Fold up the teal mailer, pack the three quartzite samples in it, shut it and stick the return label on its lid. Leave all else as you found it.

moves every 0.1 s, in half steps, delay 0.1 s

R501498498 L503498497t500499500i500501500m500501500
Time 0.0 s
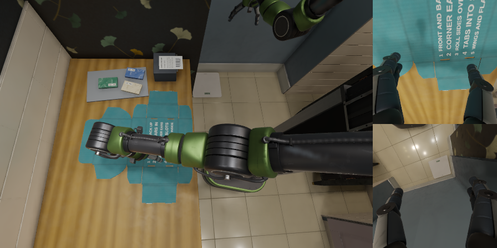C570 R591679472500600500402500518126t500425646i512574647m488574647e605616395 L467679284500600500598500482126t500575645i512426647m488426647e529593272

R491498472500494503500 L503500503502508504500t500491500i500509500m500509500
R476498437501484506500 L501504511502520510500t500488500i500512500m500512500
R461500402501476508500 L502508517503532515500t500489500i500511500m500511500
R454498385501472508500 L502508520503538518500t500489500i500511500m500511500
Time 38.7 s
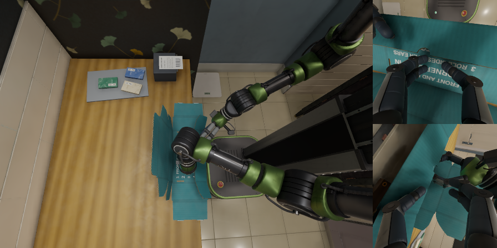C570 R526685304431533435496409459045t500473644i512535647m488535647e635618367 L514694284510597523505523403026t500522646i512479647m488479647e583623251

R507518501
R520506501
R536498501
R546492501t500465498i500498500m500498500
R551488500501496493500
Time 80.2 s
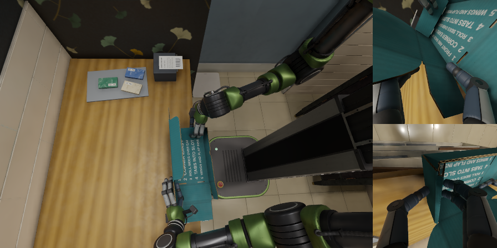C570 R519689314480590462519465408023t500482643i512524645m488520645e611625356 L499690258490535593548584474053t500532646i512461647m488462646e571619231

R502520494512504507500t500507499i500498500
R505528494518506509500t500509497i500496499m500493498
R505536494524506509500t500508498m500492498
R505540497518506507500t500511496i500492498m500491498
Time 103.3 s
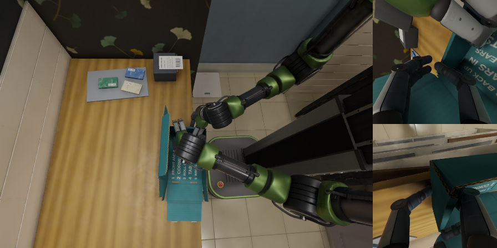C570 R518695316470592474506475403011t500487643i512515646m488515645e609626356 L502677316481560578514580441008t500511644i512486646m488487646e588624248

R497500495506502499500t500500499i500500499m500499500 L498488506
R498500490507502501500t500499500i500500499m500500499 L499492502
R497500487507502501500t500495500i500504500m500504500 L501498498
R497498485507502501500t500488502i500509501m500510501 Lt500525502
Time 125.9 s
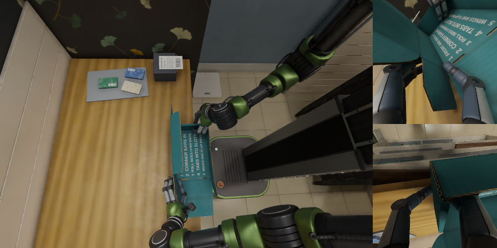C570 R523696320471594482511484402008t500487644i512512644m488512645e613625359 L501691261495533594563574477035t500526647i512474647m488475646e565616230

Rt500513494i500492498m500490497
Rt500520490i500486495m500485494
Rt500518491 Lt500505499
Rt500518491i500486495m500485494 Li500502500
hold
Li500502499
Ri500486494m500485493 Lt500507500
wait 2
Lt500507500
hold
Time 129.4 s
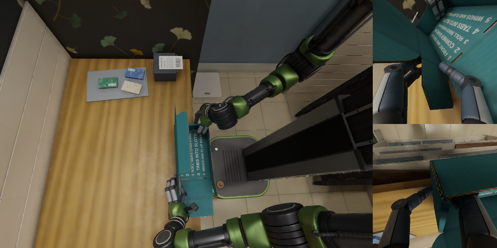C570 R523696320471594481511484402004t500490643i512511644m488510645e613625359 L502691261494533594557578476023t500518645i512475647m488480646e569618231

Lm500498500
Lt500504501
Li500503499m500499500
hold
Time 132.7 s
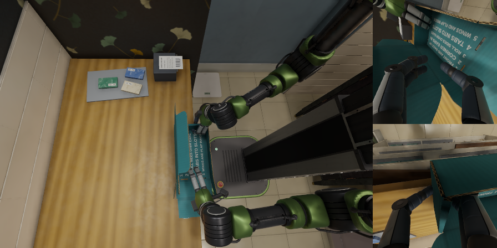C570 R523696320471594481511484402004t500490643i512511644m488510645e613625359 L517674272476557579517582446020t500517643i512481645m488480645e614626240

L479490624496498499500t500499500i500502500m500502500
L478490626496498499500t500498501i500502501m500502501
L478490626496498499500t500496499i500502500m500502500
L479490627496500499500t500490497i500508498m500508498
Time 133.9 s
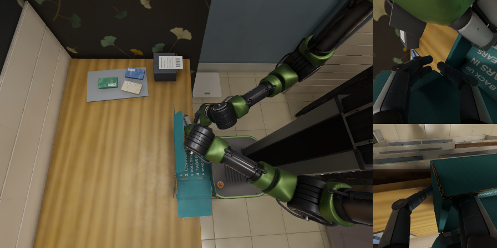C570 R523696320471594481511484402004t500490643i512511644m488510645e613625359 L507677319476561575519579442009t500513644i512486646m488486646e593625247

L505522494t500502501
L505524494t500504502
L504524495t500508503
L504524495t500512505
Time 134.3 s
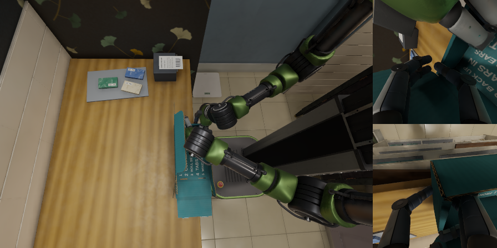C570 R523696320471594481511484402004t500490643i512511644m488510645e613625359 L507679319475561575519579442002t500505641i512486647m488486647e593625247

L504524495t500515506
Lt500519508
L504520498t500523509
Lt500527509
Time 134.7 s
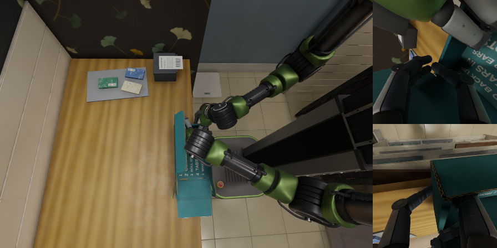C570 R523696320471594481511484402004t500490643i512511644m488510645e612625359 L507680318475561576519580442000t500501640i512486647m488486647e594625246

Lt500530510
Lt500533510
L503518500t500535510
Rt500517492m500485493 Lt500538509
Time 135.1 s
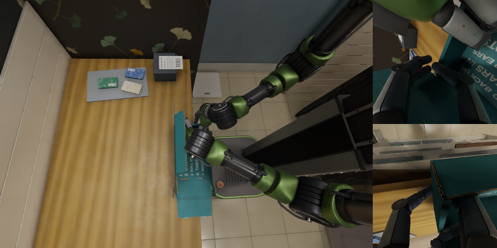C570 R523696320471594481511484402004t500490643i512511644m488510645e612625358 L507679318475560576519580442000t500503641i512486647m488486647e594625246

Lt500540509
L500514503t500542508
L497502507498502499500t500543508
L494490508
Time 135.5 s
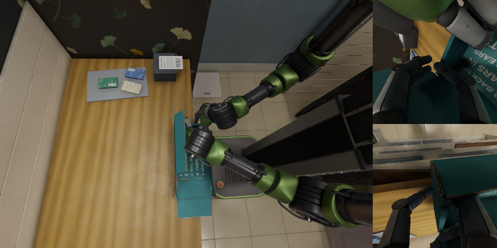C570 R523696320471594481511484402004t500490643i512511644m488510645e612625358 L507678319475560576518580442006t500509643i512486647m488486647e593625247

L495484506498502499500
Rt500515493i500487494 L496478502
Rt500514494i500488495m500486494 L497472500
Rt500507497i500493498m500493497 L504472473493504499500i500499500m500498500
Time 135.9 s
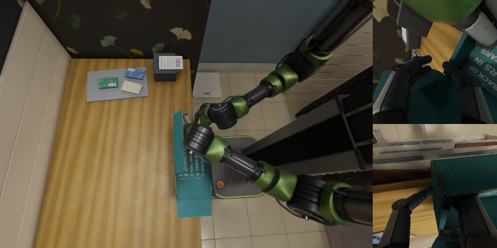C570 R523696320471594481511484402004t500490643i512511644m488511646e612625359 L506672320476561576518579442030t500533649i512486647m488486647e592625247

Rt500499500i500499500m500499500 L516480433482508500500t500516500
R501496498502500501500t500498500i500501500m500501500 L528492399473512501500t500505499i500498500m500497500
R501494498t500498500i500503500m500502500 L532494384469514503500t500480498
R503494500t500500499i500501500m500500499 L539498379468516502500t500511497i500502499m500502499
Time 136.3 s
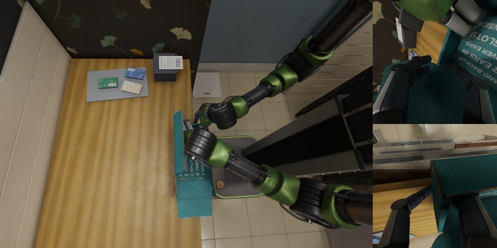C570 R523695320471594482511484402009t500487643i512513645m488513646e613625359 L510671304481571567514570430033t500534649i512484647m488484647e596626244

Rt500499500i500501500m500501500 L541502379469514500500t500513497i500498500m500499500
R500480503494498498500t500494501i500505501m500507500 L549506383473512499500t500507497i500497500m500498500
R499452507484496495500t500491502i500507501m500509500 L555508385475510495500t500494498
R500424510479496491500t500493502i500505501m500507500 L559508386478510495500t500490499i500497500m500497500
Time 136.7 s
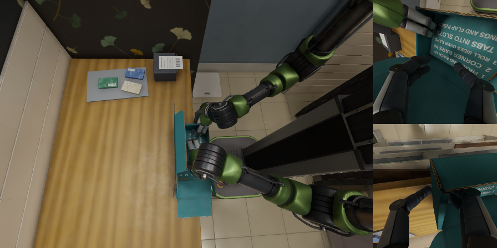C570 R523692320472594478512481403019t500482644i512517645m488518646e614625359 L517672287485580558509559420045t500544646i512482647m488483647e605626240

R500404510483496489500i500503501 L561510387478510495500t500488500
R490410487491498485500i500502501 L562510388478510495500t500488500m500498500
R474432446500500477500 L562510388478510495500t500488500
R459456410507500472500 L561510390478508495500t500491500i500499500
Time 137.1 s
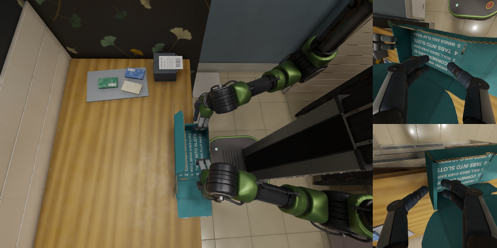C570 R521678318481594472511473404025t500478645i512520646m488521646e611625356 L528674267491587548506549413032t500530646i512481647m488480647e615626238

R451468388510502469500 L560512389478508495500t500494498i500504498m500504498
R454496398509502474500 L561514403474506500500t500497500i500499500m500499500
R467544427 L568516426469502506500t500496499i500502499m500502499
R480588458502500491500 L573518451461500513500t500491498i500505499m500505499
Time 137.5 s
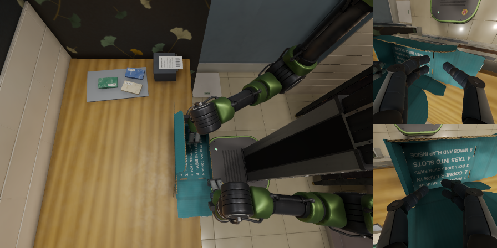C570 R514677302495597477506477403025t500478645i512521647m488521646e590625344 L538676250493593536503536407025t500524645i512482646m488481646e627624238

R484612482 L576520469458496517500t500499501i500498501m500498501
R485602493 L573526477458496520500t500501501i500496501m500496501
R488572498 L563534479461496520500
R496544499 L547558484472498516500
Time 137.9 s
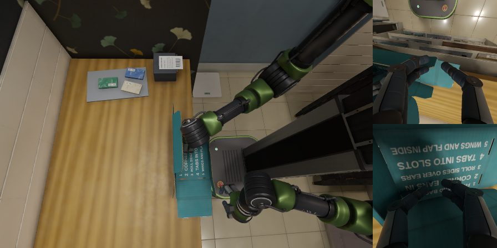C570 R511694299497597477506477403025t500478645i512521647m488521646e586625341 L550681245483598512503513401024t500521645i512480646m488480646e641619229

R498528499 L527586489482498509500
R501526498t500498501 L511588496
R501530498 L503560500
R503532497t500495503
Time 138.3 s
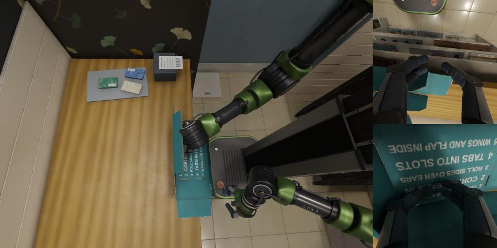C570 R511695300496597478506478403021t500482643i512521647m488521646e585624341 L553694243479598504503505400025t500522645i512479647m488479646e641618225

R501530496t500493504
Rt500491505 L498502499
Rt500489506
Rt500488506
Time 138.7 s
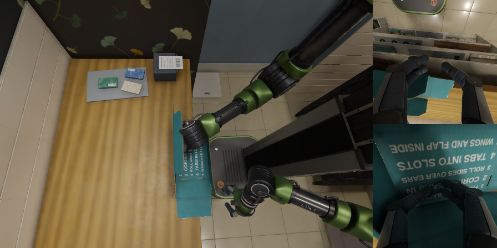C570 R511696300496598479506479402020t500484642i512521647m488521646e585624341 L554695244479598504503505400025t500522645i512479647m488479646e640618225

Rt500487507
Rt500486507
Rt500485507
Rt500484506 L493502499
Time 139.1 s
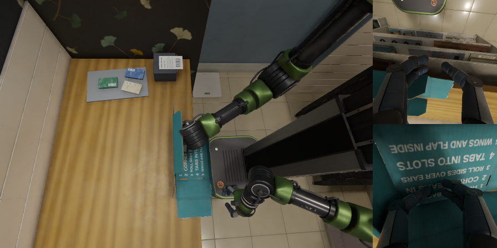C570 R511695300496598479506479402021t500483644i512521647m488521646e585624341 L554694244479598504503505400025t500522645i512479647m488479646e641618224

Rt500483506 L490502497
Rt500482506
Rt500482506
Rt500481506
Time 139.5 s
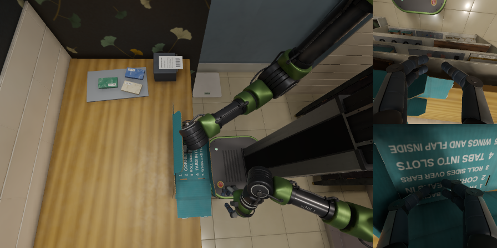C570 R511695299496598479506479402022t500482645i512521647m488521646e585624341 L553695243479598504503505400025t500522645i512479647m488479646e640618225

Rt500481506
Rt500480505
Rt500480505 L494500501
Rt500480505 L480500499
R501536498t500479505 L456500497
L437502492500502500500
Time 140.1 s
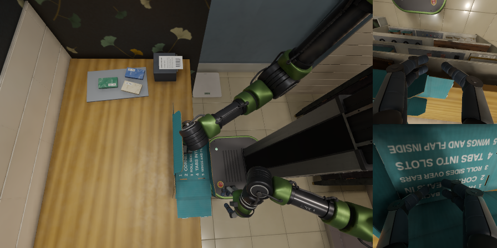C570 R511695299496598479506479402023t500480645i512521647m488521646e585624340 L551694243479598505503505400025t500522645i512479647m488479646e639619227

Rt500479505 L428502488
L426500486503502503500
Rt500478505 L426500489506502505500
L427500498513502503500
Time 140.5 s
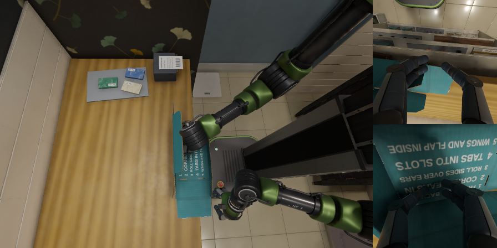C570 R511695299496598479506479402024t500480645i512521647m488521646e585624340 L539694241478597507502507400026t500522645i512479647m488479647e632622233

Rt500477505 L430500510521504499500
L434498524529504493500
L441496535533506485500
Rt500477504 L451496548530506478500
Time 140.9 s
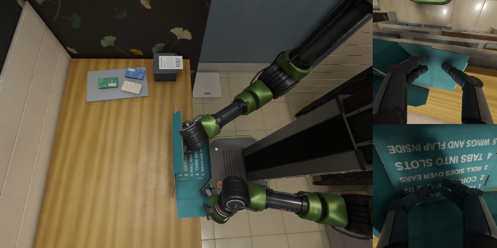C570 R511695299496598479506479402024t500480645i512521647m488521646e585624340 L528694245482596524500524403025t500522645i512479647m488479646e623624238

L459496557527504473500
Rt500476504 L467496566517502473500
L470494569506500477500
Rt500477505 L480496572497500482500
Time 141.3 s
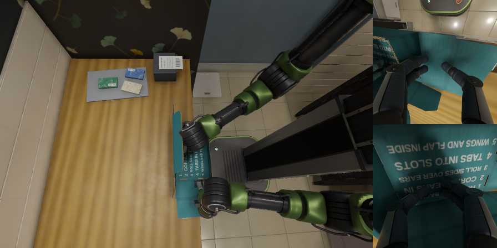C570 R511695299496598479506479402025t500479645i512521647m488521646e584624340 L524693254495594533502533406025t500522645i512480646m488479646e610626239

L493498572493500489500
L511502568
L526502563
L527502545
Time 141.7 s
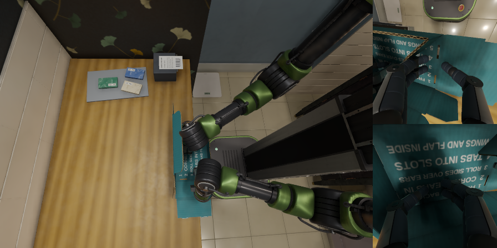C570 R511695299496598479506479402025t500479645i512521647m488521646e584624340 L525693266499596530504530405025t500522645i512480646m488479646e606626240

L517502527500500500500i500499500
L494484501
L473454473
L464428453i500498500
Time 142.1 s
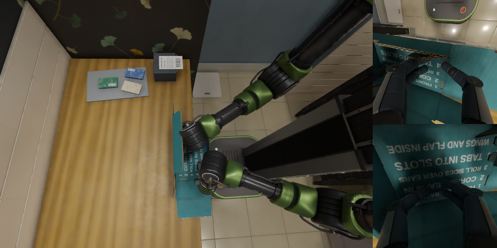C570 R511695299496598479506479402025t500479645i512521647m488521646e584624340 L526688267499595530504530405025t500522645i512479646m488479646e607626240

L468414438503500500500
L471432422508500499500i500500501
L469462405513500500500i500501500
L458496399513500500500
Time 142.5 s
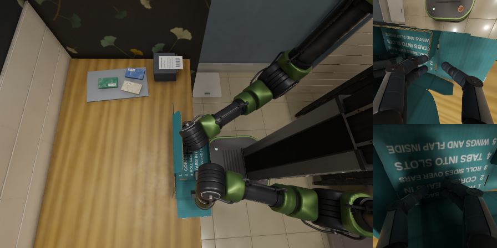C570 R511695299496598479506479402025t500479645i512521647m488521646e584624340 L521678253498594535503535406026t500522645i512479647m488479646e606626240

L444520403510500500500
L430534412507500501500
L422542419
Rt500478505 L411544435503500500500
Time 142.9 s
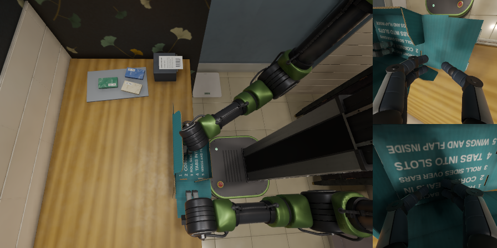C570 R511695299496598479506479402025t500479645i512521647m488521646e584624340 L512682240498592539503539408025t500522645i512479646m488479646e597626240

L402542456
L394538478
L394534497
L415526529502500501500
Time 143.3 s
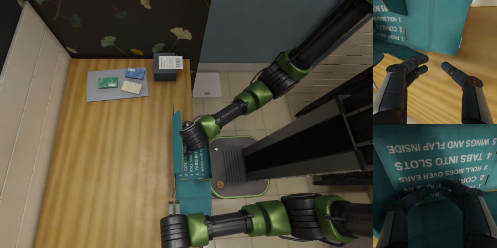C570 R511695299496598479506479402025t500479645i512521647m488521646e585624340 L495689234499592540503540409025t500522645i512479646m488479646e580623237

L447518568504500501500
L490512572
L529508547503500503500
L554506513502500504500
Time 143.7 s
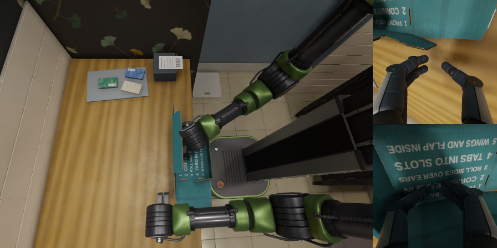C570 R511695299496598479505479402024t500479645i512521647m488521646e585624340 L492691244498591542503542409025t500522645i512479646m488479646e576622239

L565504493502500507500
L568504493501500508500
L568506501500500510500
L565508519498500512500
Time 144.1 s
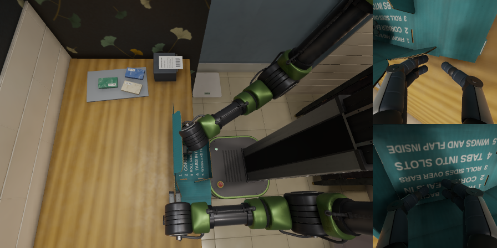C570 R511695299496598479506479402024t500479645i512521647m488521646e584624340 L504691243493590542501542409025t500522645i512479646m488479646e591625239

L560508534496500512500
L550508546493498512500
L540506558490498512500
Rt500477505 L528506567487498513500
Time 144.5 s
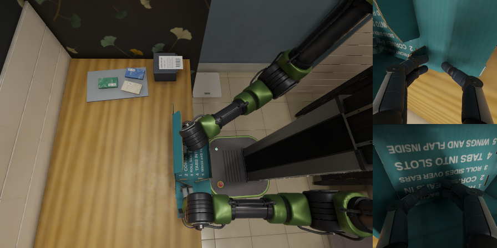C570 R511695299496598479506479402024t500479645i512521647m488521646e584624340 L512692250487591539499539408025t500522645i512480646m488479646e605626240

L517504571483498515500
L503504572484498513500
L488504572488498508500
L470504569
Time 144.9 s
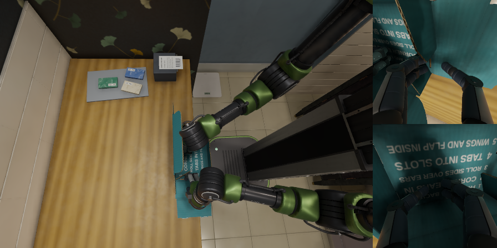C570 R511695299496598479506479402025t500479645i512521647m488521646e584624340 L514693261479593530497530405025t500522645i512480646m488480646e608626239

L455504559
L458504543
L471502526
L493490502m500498500
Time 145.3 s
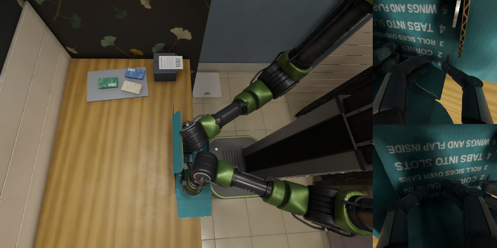C570 R511695299496598479506479402024t500479645i512521647m488521646e585624340 L508693269479593529497529404025t500522645i512480646m488480646e601626242

L513470484m500498501
L524452470
L527444463
L524442458501500498500
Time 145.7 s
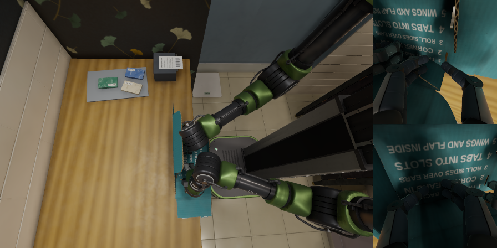C570 R511695299496598479506479402025t500479645i512521647m488521646e584624340 L512686266479593529497529404026t500522645i512480646m488478647e606626240

L518442455503500500500
L510454462
L505474478m500501499
L499490492
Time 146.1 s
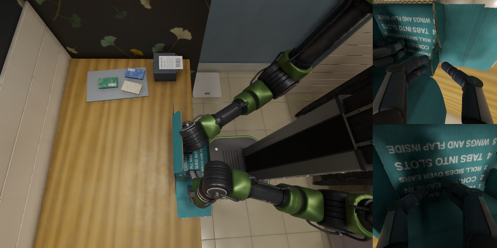C570 R511695299496598479506479402025t500479645i512521647m488521646e584624340 L515677259478593531497531405026t500522645i512480646m488479647e610626239

hold
hold
hold
hold
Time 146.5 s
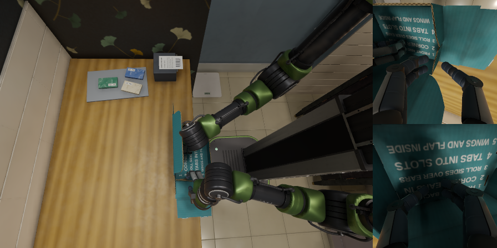C570 R511695299496598479506479402025t500479645i512521647m488521646e584624340 L515677259478593530497530405025t500522645i512480646m488479646e611626239

L494504501
hold
L493504502
hold
Rt500476505 L496504502
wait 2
L499502494
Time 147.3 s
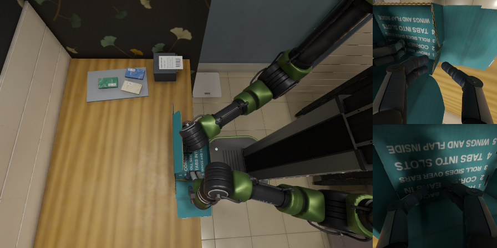C570 R511695299496598479506479402025t500479645i512521647m488521646e584624340 L515677259478593530497530405025t500522645i512480646m488479646e610626239

L518498465496500515500m500501500
L541494433490498528500
L559494414487496538500
L565500416485492544500m500499500
